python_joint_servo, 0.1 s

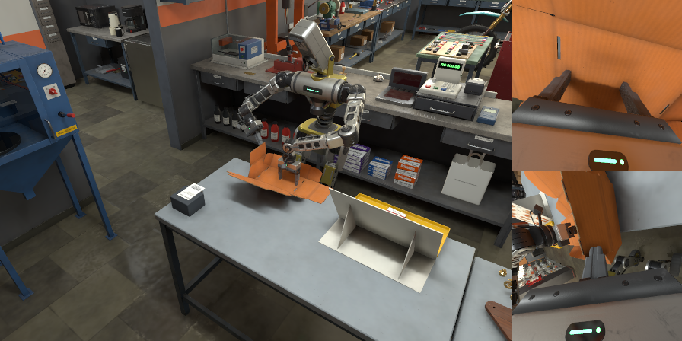R joints 11 49 -17 123 81 -71 39, 379 -146 941, 20 69 -69, 4 -71 -70, 0. L joints 74 24 -102 91 74 -72 75, 422 70 815, 0 0 -100, 5 -100 0, 90. Torso joints 444. Base. Camera 1669 894 1883, -63 -53 -56, -63 78 -3
right.servo_j([0.196, 0.860, -0.305, 2.139, 1.411, -1.232, 0.683])
right.gripper.move(0.000)
left.servo_j([1.284, 0.411, -1.775, 1.591, 1.286, -1.265, 1.304])
left.gripper.move(0.090)
torso.move(0.444)
base.move(0.000, 0.000, 0.000)

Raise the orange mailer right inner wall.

right.servo_j([0.278, 0.765, -0.417, 2.173, 1.290, -1.252, 0.809])
left.servo_j([1.265, 0.408, -1.786, 1.573, 1.280, -1.249, 1.284])
torso.move(0.443)
